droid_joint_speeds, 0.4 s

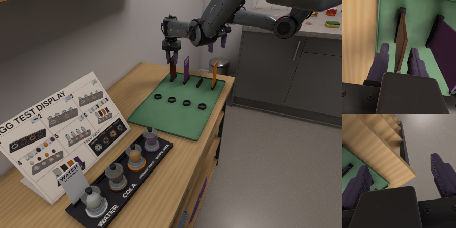R joints 17 -3 -11 80 -1 -97 12, 523 -148 152, 0 0 -100, 0 -100 0, 94. L joints 34 -4 -9 51 -24 -85 -26, 595 134 126, 0 0 -100, -87 -50 0, 31. Torso joints 668. Base. Camera -367 797 680, 65 -43 -63, -58 -81 -4

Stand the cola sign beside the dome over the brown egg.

[0.00, 0.00, 0.00, 0.00, 0.00, 0.00, 0.00, 0.00, 0.04, 0.01, -0.05, -0.15, 0.04, 0.11, -0.01, 0.99, 0.000, 0.000, 0.000, 0.000]
